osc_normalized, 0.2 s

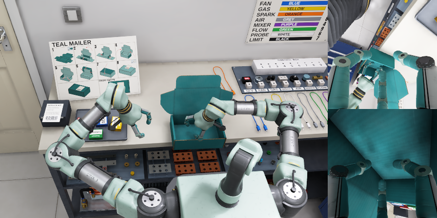R 525 -25 864, 34 23 -91, -56 83 0, 51, tips 0 -34 146, 29 16 146, -29 17 147. L 449 227 979, 10 -40 -91, 53 80 -30, 52, tips 0 34 146, 30 -17 147, -30 -17 147. Base. Camera -382 265 1977, 68 -10 -73, -10 -99 4

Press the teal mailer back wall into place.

[0.018, -0.044, -0.005, -0.031, -0.054, -0.100, 0.28, 0.000, 0.000, 0.000, 0.000, 0.000, 0.000, 0.000, 0.000, 0.000, -0.060, 0.149, 0.036, 0.169, -0.075, -0.123, 0.27, 0.000, 0.000, 0.000, 0.000, 0.000, 0.000, 0.000, 0.000, 0.000, 0.000, 0.000, 0.000]
